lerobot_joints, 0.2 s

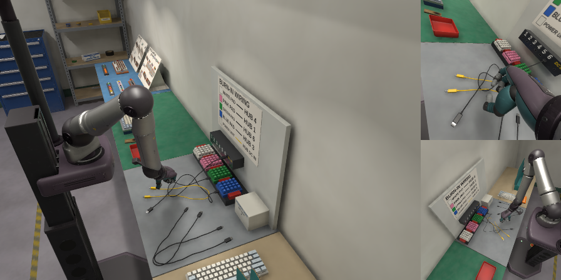R joints 49 59 18 129 -83 -25 6, 340 -8 921, -11 18 -98, 75 66 4, 11, tips 17 29 107, 17 66 108, 6 43 74, -10 40 66, -22 39 59. Torso joints 856. Base. Camera 150 -1077 1838, 31 78 -54, 92 -38 -2
{"j1.pos": 49.1, "j2.pos": 59.0, "j3.pos": 18.5, "j4.pos": 128.8, "j5.pos": -83.4, "j6.pos": -24.8, "j7.pos": 5.6, "grip.pos": 11, "thumb_x.pos": 17.4, "thumb_y.pos": 28.8, "thumb_z.pos": 106.8, "index_x.pos": 17.4, "index_y.pos": 65.6, "index_z.pos": 107.7, "middle_x.pos": 6.3, "middle_y.pos": 43.4, "middle_z.pos": 74.0, "ring_x.pos": -10.1, "ring_y.pos": 40.1, "ring_z.pos": 65.8, "little_x.pos": -21.6, "little_y.pos": 38.9, "little_z.pos": 59.3, "t1.pos": 855.9, "forward.pos": 0.0, "left.pos": 0.0, "turn_left.pos": 0.0}

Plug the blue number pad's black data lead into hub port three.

{"j1.pos": 40.6, "j2.pos": 59.4, "j3.pos": 11.6, "j4.pos": 123.1, "j5.pos": -110.9, "j6.pos": -30.0, "j7.pos": 21.6, "grip.pos": 11, "thumb_x.pos": 17.6, "thumb_y.pos": 28.4, "thumb_z.pos": 107.1, "index_x.pos": 17.2, "index_y.pos": 65.2, "index_z.pos": 107.6, "middle_x.pos": 6.4, "middle_y.pos": 43.2, "middle_z.pos": 74.5, "ring_x.pos": -10.1, "ring_y.pos": 40.0, "ring_z.pos": 65.8, "little_x.pos": -21.1, "little_y.pos": 39.1, "little_z.pos": 59.1, "t1.pos": 855.1, "forward.pos": 0.1, "left.pos": 0.0, "turn_left.pos": 0.0}
